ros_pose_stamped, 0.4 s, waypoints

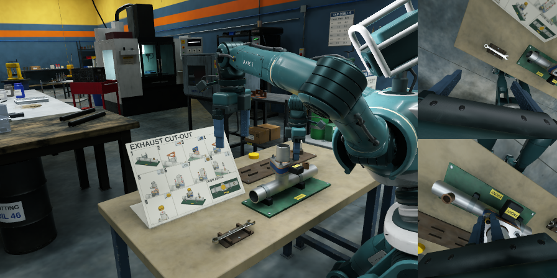R 341 -58 152, 0 1 -100, -46 89 1, 14. L 351 371 336, 0 0 -100, 0 -100 0, 110. Base. Camera -58 1002 554, 59 -76 -28, -80 -60 -4
right_pose: {position: {x: 0.3414, y: -0.0576, z: 0.1523}, orientation: {x: -0.239, y: 0.971, z: 0.004, w: 0.003}}
right_gripper: {position: 0.0139}
left_pose: {position: {x: 0.3514, y: 0.3707, z: 0.3356}, orientation: {x: -1.000, y: -0.001, z: 0.000, w: 0.000}}
left_gripper: {position: 0.1100}
base: {forward: 0.0000, left: 0.0000, turn_left: 0.000}

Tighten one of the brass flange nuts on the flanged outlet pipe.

right_pose: {position: {x: 0.3414, y: -0.0557, z: 0.1522}, orientation: {x: -0.002, y: 1.000, z: 0.005, w: 0.001}}
right_gripper: {position: 0.0104}
left_pose: {position: {x: 0.3517, y: 0.3705, z: 0.3354}, orientation: {x: -1.000, y: -0.001, z: 0.000, w: 0.000}}
base: {forward: 0.0001, left: 0.0000, turn_left: 0.000}
